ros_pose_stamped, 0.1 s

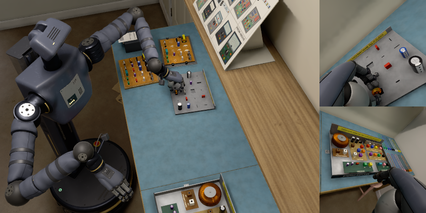R 544 -277 224, 0 0 -100, 100 0 0, 96, tips 15 -12 123, 21 106 124, 4 106 125, -13 107 122, -28 104 102. L 425 419 35, 0 0 -100, -78 -63 0, 15, tips 15 -32 124, 24 -62 125, 6 -61 125, -10 -40 66, -22 -39 59. Base. Camera 1069 -729 1486, -35 53 -77, 87 50 -6
right_pose: {position: {x: 0.5440, y: -0.2770, z: 0.2243}, orientation: {x: -0.707, y: -0.707, z: 0.000, w: 0.000}}
right_gripper: {position: 0.0960}
right_thumb: {thumb_x: 0.0150, thumb_y: -0.0120, thumb_z: 0.1231}
right_index: {index_x: 0.0211, index_y: 0.1056, index_z: 0.1242}
right_middle: {middle_x: 0.0040, middle_y: 0.1063, middle_z: 0.1253}
right_ring: {ring_x: -0.0125, ring_y: 0.1067, ring_z: 0.1216}
right_little: {little_x: -0.0281, little_y: 0.1044, little_z: 0.1022}
left_pose: {position: {x: 0.4249, y: 0.4188, z: 0.0350}, orientation: {x: -0.903, y: 0.429, z: 0.000, w: 0.000}}
left_gripper: {position: 0.0147}
left_thumb: {thumb_x: 0.0153, thumb_y: -0.0316, thumb_z: 0.1241}
left_index: {index_x: 0.0240, index_y: -0.0616, index_z: 0.1252}
left_middle: {middle_x: 0.0065, middle_y: -0.0611, middle_z: 0.1253}
left_ring: {ring_x: -0.0100, ring_y: -0.0403, ring_z: 0.0657}
left_little: {little_x: -0.0217, little_y: -0.0394, little_z: 0.0593}
base: {forward: 0.0000, left: 0.0000, turn_left: 0.000}

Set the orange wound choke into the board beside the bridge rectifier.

right_pose: {position: {x: 0.5440, y: -0.2771, z: 0.2242}, orientation: {x: -0.707, y: -0.707, z: 0.000, w: 0.000}}
left_pose: {position: {x: 0.4248, y: 0.4188, z: 0.0352}, orientation: {x: -0.903, y: 0.429, z: 0.000, w: 0.001}}
left_gripper: {position: 0.0073}
left_thumb: {thumb_x: 0.0153, thumb_y: -0.0355, thumb_z: 0.1241}
left_index: {index_x: 0.0240, index_y: -0.0572, index_z: 0.1252}
left_middle: {middle_x: 0.0065, middle_y: -0.0562, middle_z: 0.1253}
left_ring: {ring_x: -0.0100, ring_y: -0.0403, ring_z: 0.0659}
left_little: {little_x: -0.0212, little_y: -0.0392, little_z: 0.0593}
